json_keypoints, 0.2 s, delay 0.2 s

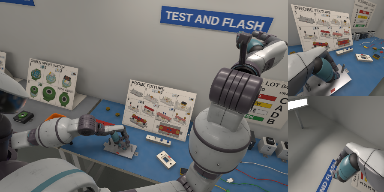R 665 -419 705, 87 48 11, 47 -88 6, 9, tips 21 37 153, 23 79 155, 8 54 93. L 572 -30 43, -5 -58 -81, -100 8 0, 0, tips 21 -46 154, 24 -70 155, 8 -55 84. Camera 50 -398 858, 72 37 -59, 49 -87 4
{"right": {"points": [560.7, -476.2, 692.0, 658.7, -406.4, 703.7, 672.3, -431.8, 705.5], "thumb": [21.2, 37.2, 153.3], "index": [23.3, 78.6, 154.7], "middle": [8.4, 54.4, 92.8]}, "left": {"points": [577.9, 39.1, 140.9, 562.0, -29.5, 43.3, 582.0, -31.2, 43.2], "thumb": [21.1, -46.4, 153.5], "index": [24.4, -70.3, 155.4], "middle": [8.4, -54.9, 83.6]}}

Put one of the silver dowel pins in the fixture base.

{"right": {"points": [572.9, -461.6, 634.3, 662.6, -380.7, 629.4, 679.3, -404.3, 630.7], "thumb": [21.2, 37.0, 153.4], "index": [23.0, 79.0, 154.7], "middle": [8.4, 54.4, 92.2]}, "left": {"points": [577.9, 39.2, 134.9, 562.1, -29.4, 37.2, 582.0, -31.0, 37.2], "thumb": [21.3, -45.4, 153.6], "index": [24.5, -71.4, 155.4], "middle": [8.4, -54.1, 84.1]}}
